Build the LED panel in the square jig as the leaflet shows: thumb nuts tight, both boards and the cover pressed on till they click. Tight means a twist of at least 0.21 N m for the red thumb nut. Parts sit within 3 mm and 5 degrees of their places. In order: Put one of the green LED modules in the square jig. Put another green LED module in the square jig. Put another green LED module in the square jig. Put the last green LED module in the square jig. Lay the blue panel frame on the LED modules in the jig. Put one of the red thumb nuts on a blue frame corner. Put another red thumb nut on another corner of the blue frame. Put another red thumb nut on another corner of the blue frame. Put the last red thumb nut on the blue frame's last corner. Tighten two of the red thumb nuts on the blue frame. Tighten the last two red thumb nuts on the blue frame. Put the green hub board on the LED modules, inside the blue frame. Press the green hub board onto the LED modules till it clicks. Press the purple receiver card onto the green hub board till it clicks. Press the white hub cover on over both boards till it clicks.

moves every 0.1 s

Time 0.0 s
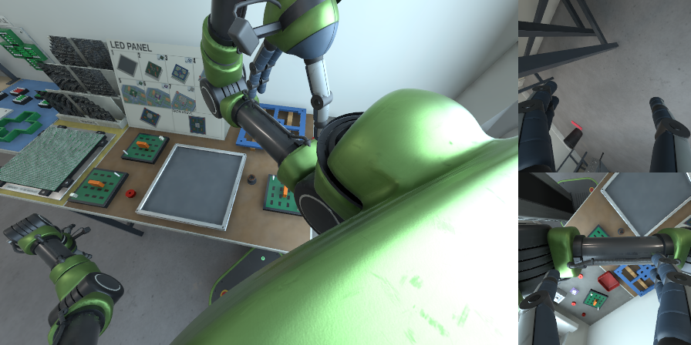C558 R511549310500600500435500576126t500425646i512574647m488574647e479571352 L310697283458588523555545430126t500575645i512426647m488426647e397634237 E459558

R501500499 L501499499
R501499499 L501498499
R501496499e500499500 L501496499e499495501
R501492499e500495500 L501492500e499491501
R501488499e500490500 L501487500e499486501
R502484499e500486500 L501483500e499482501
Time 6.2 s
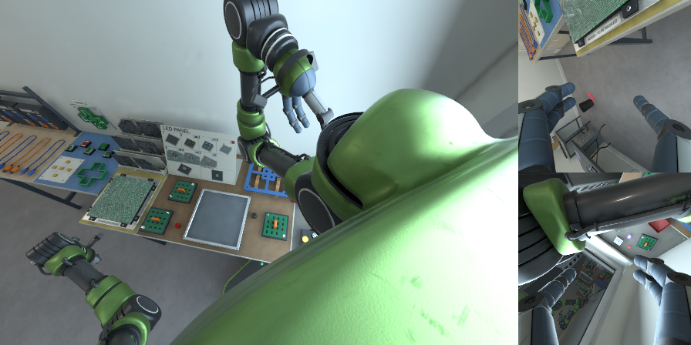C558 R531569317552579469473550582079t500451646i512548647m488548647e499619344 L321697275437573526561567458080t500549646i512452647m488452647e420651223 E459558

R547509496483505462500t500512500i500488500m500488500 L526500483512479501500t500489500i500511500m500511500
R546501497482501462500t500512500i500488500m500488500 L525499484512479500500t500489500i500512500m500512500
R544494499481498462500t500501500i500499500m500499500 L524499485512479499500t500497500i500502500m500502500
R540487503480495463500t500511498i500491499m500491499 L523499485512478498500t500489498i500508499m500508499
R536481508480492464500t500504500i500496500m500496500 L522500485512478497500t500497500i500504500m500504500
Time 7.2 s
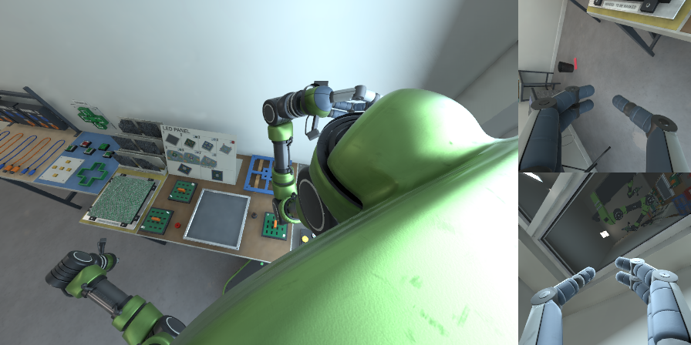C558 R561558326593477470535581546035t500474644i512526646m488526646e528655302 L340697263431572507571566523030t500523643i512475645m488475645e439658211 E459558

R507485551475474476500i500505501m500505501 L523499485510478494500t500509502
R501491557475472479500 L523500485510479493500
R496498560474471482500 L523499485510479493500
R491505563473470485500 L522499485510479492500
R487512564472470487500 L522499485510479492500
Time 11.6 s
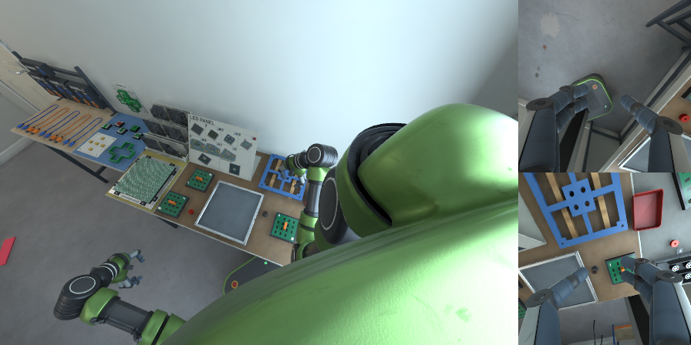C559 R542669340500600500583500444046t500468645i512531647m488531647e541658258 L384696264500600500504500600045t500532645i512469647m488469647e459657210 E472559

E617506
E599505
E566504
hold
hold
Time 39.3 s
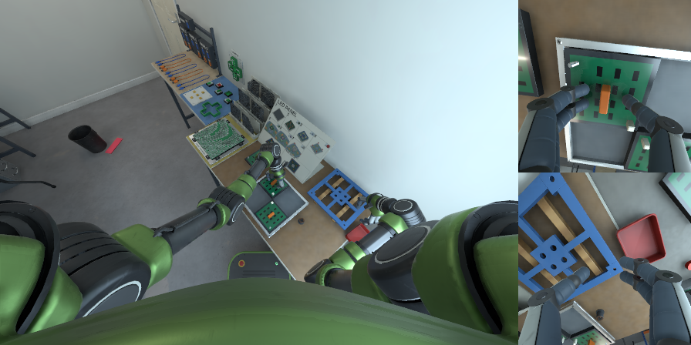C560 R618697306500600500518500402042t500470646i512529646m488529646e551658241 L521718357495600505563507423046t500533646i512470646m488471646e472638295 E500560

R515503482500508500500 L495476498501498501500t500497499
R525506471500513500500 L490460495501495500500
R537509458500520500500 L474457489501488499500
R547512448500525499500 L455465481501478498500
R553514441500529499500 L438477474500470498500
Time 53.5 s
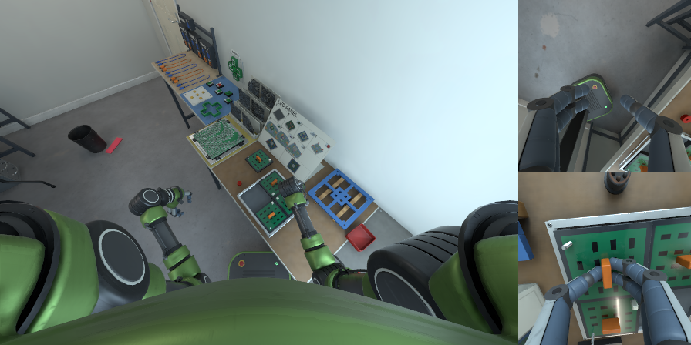C560 R542717332496600498422495437005t500491644i512513645m488513645e557658240 L413697315500600500551500586043t500531645i512470646m488470646e455657231 E500560

R501506499
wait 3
Rt500523488i500475487m500475487
Rt500509496i500490496m500490496
Rt500499500i500501500m500501500
Rt500498500i500502500m500502500
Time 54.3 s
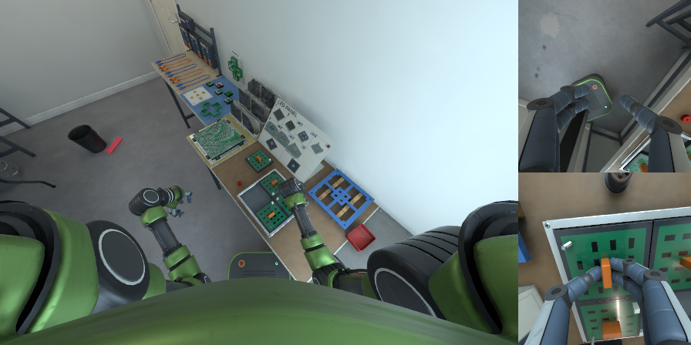C560 R543719332496600498422495437007t500490644i512514646m488514646e557658240 L413697315500600500551500586043t500531645i512470646m488470646e455657232 E500560

Rt500497500i500503500m500503500
Rt500497500i500503500m500503500
Rt500485500i500512500m500512500
Rt500478501i500514501m500514501
Rt500476501i500511501m500511501
Rt500480500
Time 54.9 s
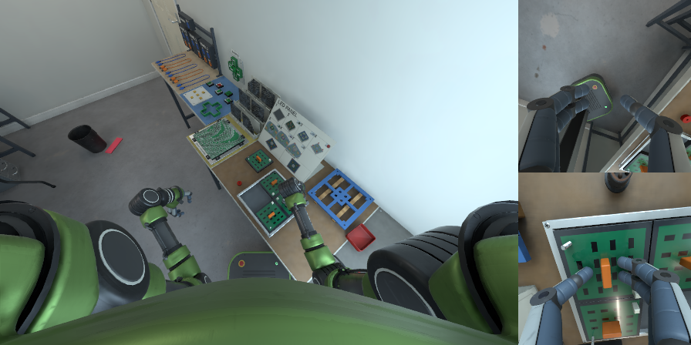C560 R543719332496600498422495437039t500471645i512528646m488528647e557658240 L413697315500600500551500586043t500531645i512470646m488470646e455657232 E500560

Rt500486500m500502500
hold
Rt500496501
Rt500499501
Rt500501501
Rt500503501
Rt500505501
Rt500506501
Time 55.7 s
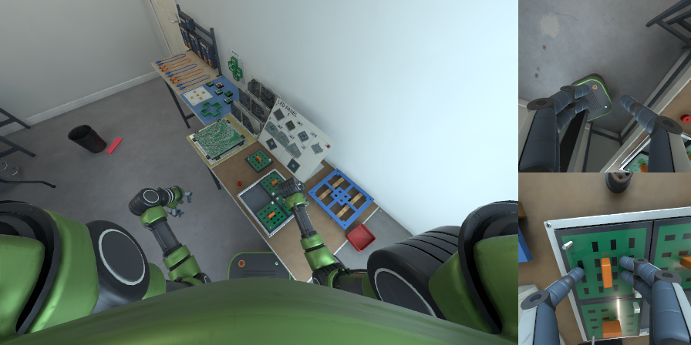C560 R543718332496600498422496437051t500462646i512529647m488530647e557658240 L413697315500600500551500586043t500531645i512470646m488470646e454657232 E500560

Rt500507501
Rt500508500
Rt500508500
Rt500507499
Rt500506499
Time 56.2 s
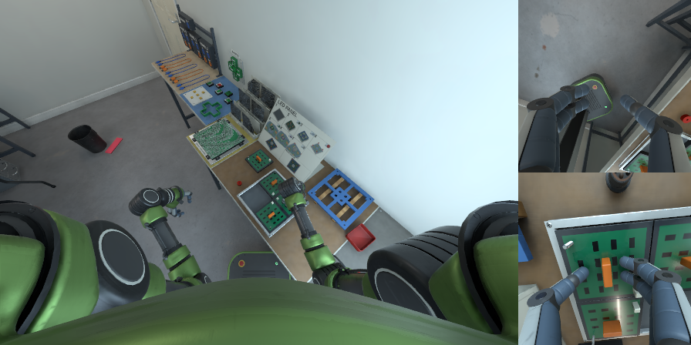C560 R543718332496600498422496437043t500469646i512529647m488530647e557658240 L413697315500600500551500586043t500531645i512470646m488470646e455657232 E500560

hold
R500499498
R500492498
R500483498t500501500
R500469499t500498500
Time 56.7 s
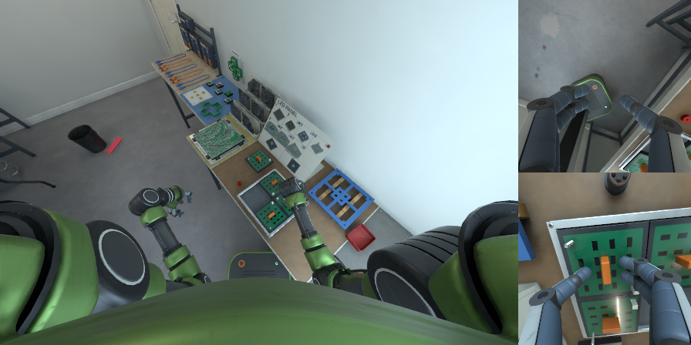C560 R543715332496600498422495437040t500472645i512529647m488530647e557658239 L413697315500600500551500586043t500531645i512470646m488470646e454657231 E500560

R500460499t500497500
R500460499
R500467499
R500480499
R500490499
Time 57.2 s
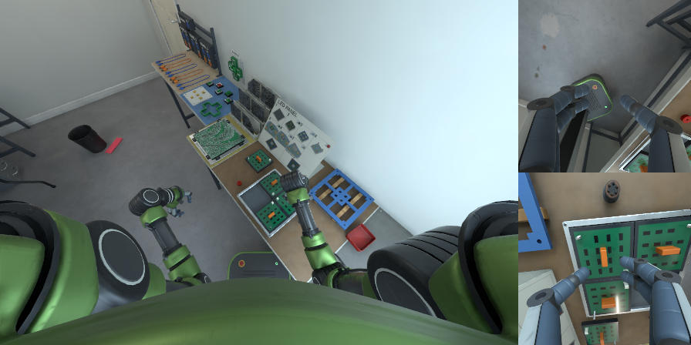C560 R543703332496600498422495437043t500470645i512529647m488530647e557658240 L413697315500600500551500586043t500531645i512470646m488470646e455657232 E500560

R500496499
hold
hold
hold
B500500498
B499499491
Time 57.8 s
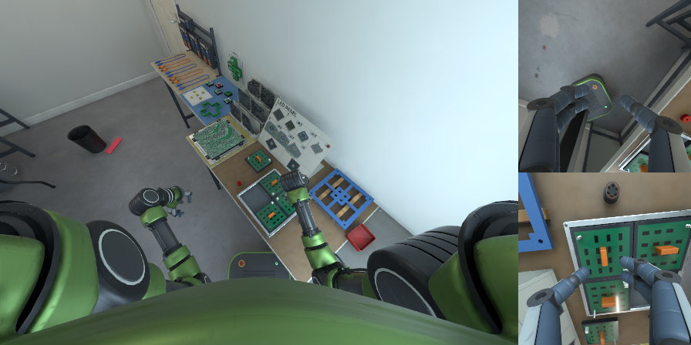C560 R543702332496600498422495437043t500470645i512529647m488530647e557658241 L413697315500600500551500586043t500531645i512470646m488470646e455657231 E500560

B497498481
B496498470
B495497460
B494496451
B492495443
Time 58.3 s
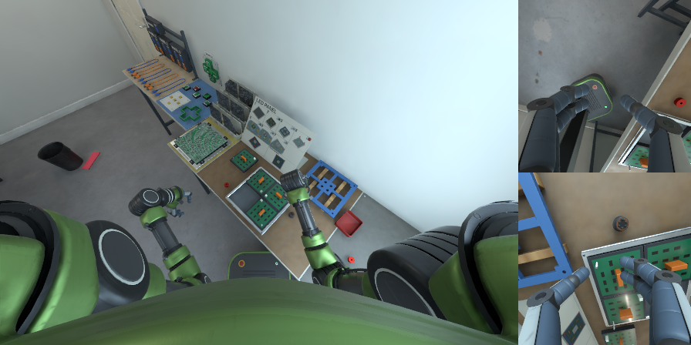C560 R543702332496600498422495437043t500470645i512529647m488530647e556658242 L413697315500600500551500586043t500531645i512470646m488470646e454657231 E500560

B491495436
B491495430
B491495425
B490495421
B489494420
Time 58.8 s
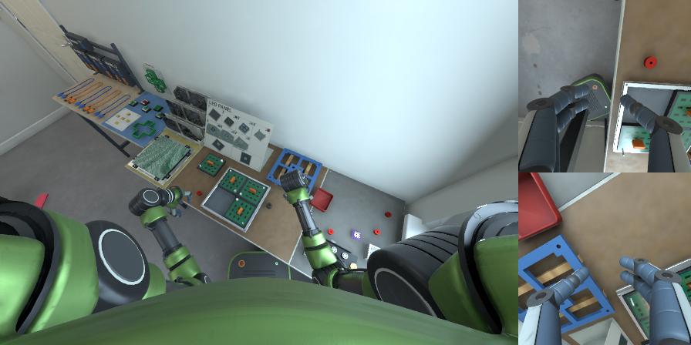C560 R542702332496600498422495437043t500470645i512529647m488530647e556658242 L413697315500600500551500586043t500531645i512470646m488470646e454657230 E500560

B489494420
B490494421
B490495424
B490495428
B491495434
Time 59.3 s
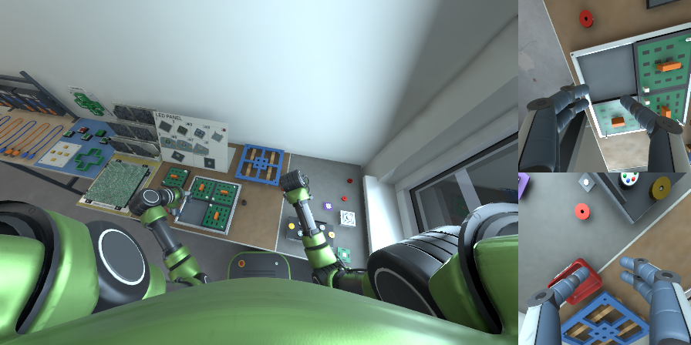C560 R542702332495600498422495437043t500470645i512529647m488530647e556658240 L413697315500600500551500586043t500531645i512470646m488470646e454657231 E500560

B493495440
B494496448
B494497457
B495497467
B497498477
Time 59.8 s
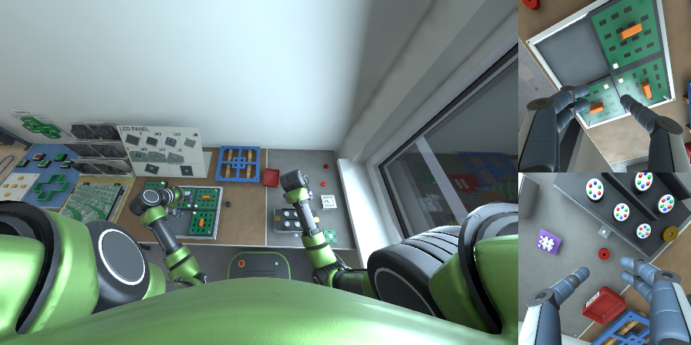C560 R542702332495600498422495437043t500470645i512529647m488530647e556658241 L413697315500600500551500586043t500531645i512470646m488470646e454657231 E500560

B499499488
hold
hold
hold
hold
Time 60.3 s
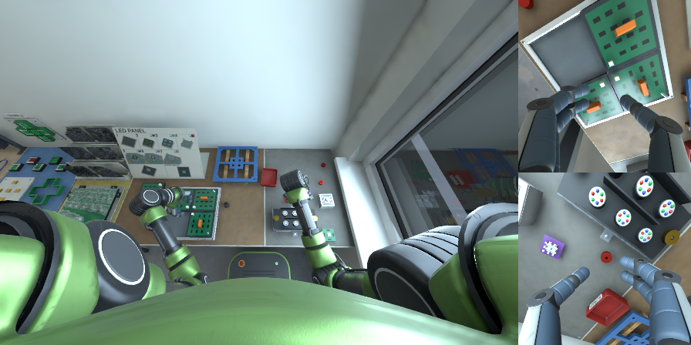C560 R543702332496600498422495437043t500470645i512529647m488530647e557658240 L413697315500600500551500586043t500531645i512470646m488470646e455657231 E500560

hold
L495500501500499500500
L488502505500497500500t500496500i500503500m500503500
L474504511500494500500t500500501i500500501m500499500
L461506517500491500500t500496500i500503500m500503500
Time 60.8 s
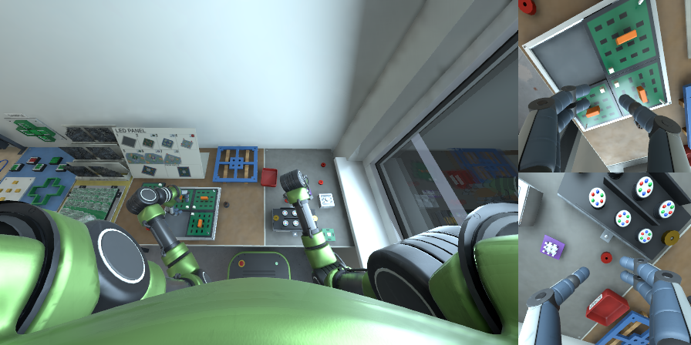C560 R542702332496600498422495437043t500470645i512529647m488530647e556658241 L408698317500600500547500588041t500530646i512471647m488471646e453657234 E500560

L447508523500488500500t500501500i500499500m500499500
L437510527500485500500
L432511530500484501500i500499500
L429511530500483501500
L429511531501483501500
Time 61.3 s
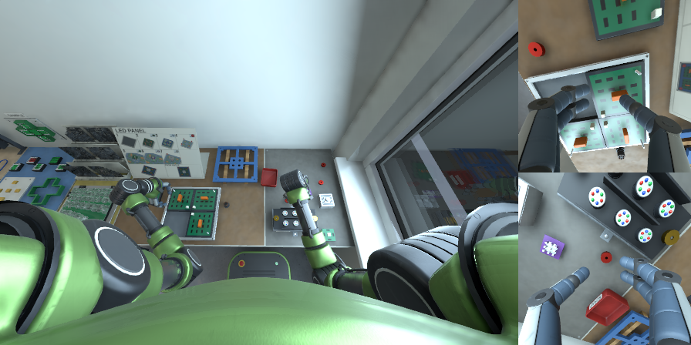C560 R543702332496600498422495437043t500470645i512529647m488530647e557658240 L385702328501600499530500595042t500530645i512471647m488471646e439658250 E500560

L429510530501483501500
L433510529501484501500
L438509527500486501500
L447508523500488501500
L456506519500490501500
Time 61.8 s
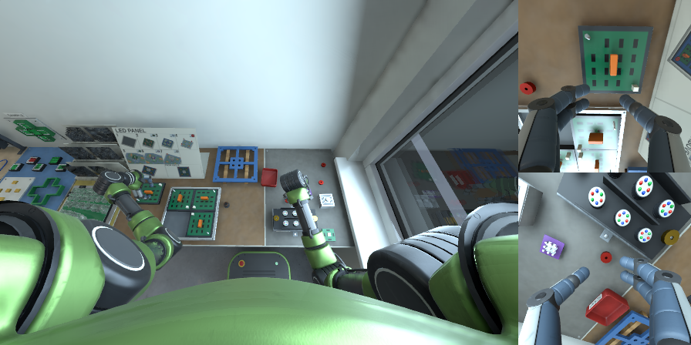C560 R543702332496600498422495437043t500470645i512529647m488530647e557658240 L358707339501600500509500600042t500530645i512471647m488471646e421652265 E500560

L468504514501492501500
L478502510501494501500
L488500505
hold
hold
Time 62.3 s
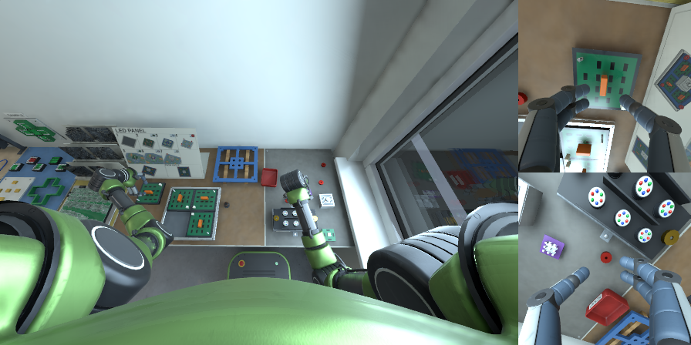C560 R543702332496600498422495437043t500470645i512529647m488530647e557658240 L349708344500600500501500600042t500530645i512471647m488471646e414649270 E500560

hold
hold
hold
hold
L502498499
L503498499
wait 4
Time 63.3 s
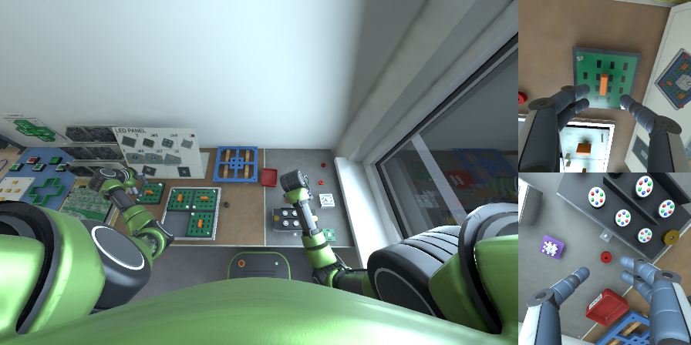C560 R543702332496600498422495437043t500470645i512529647m488530647e557658240 L349708344500600500501500600042t500530645i512471647m488471646e415649270 E500560

L500506498t500495500i500505500m500504500
L499514497
L498523497t500495500i500505500m500504500
L498527498t500495500i500505500m500504500
L500526498t500495500i500505500m500504500
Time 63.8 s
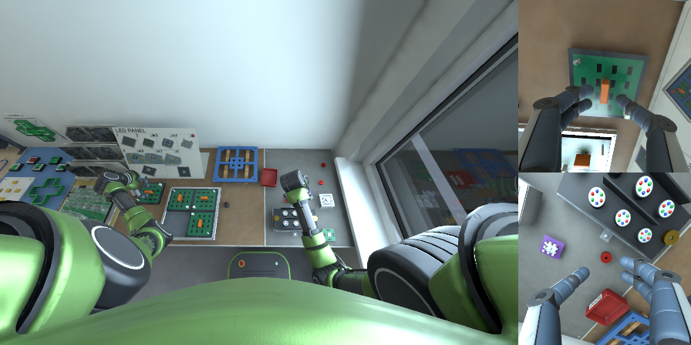C560 R543702332496600498422495437043t500470645i512529647m488530647e557658240 L348716343500600500501500600030t500524645i512477647m488476646e414649270 E500560

L501522498t500495500i500505500m500504500
L501513498t500495500i500505500m500504500
L501506499t500495500i500505500m500504500
Lt500495500i500505500m500504500
Lt500495500i500505500m500504500
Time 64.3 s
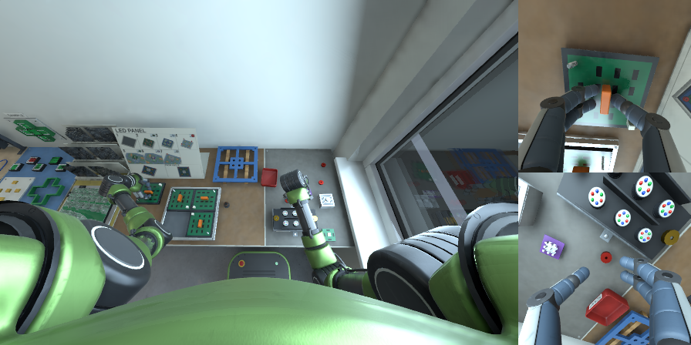C560 R543702332496600498422495437043t500470645i512529647m488530647e557658240 L348721343500600500501500600018t500517645i512483647m488481646e413648271 E500560

Lt500495500i500505500m500504500
Lt500495500i500505500m500504500
Lt500501500i500505500m500504501
Lt500501500i500501500m500504501
Li500500499m500504500
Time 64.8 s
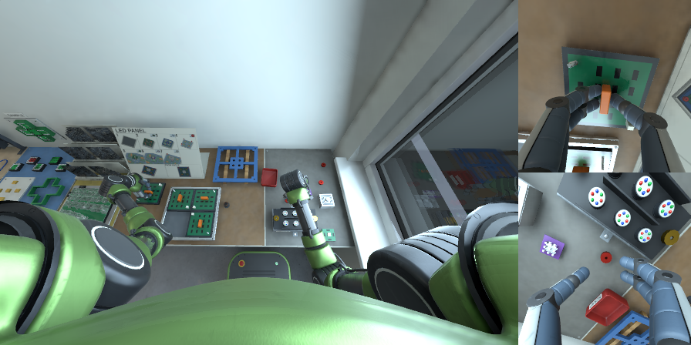C560 R543702332496600498422495437043t500470645i512529647m488530647e557658240 L348721343500600500501500600011t500515646i512488647m488487647e413648271 E500560

Lm500506500
Lm500506500
Lt500492497i500506498m500506498
Lt500477489i500517493m500516492
Lt500466478i500527486m500525485
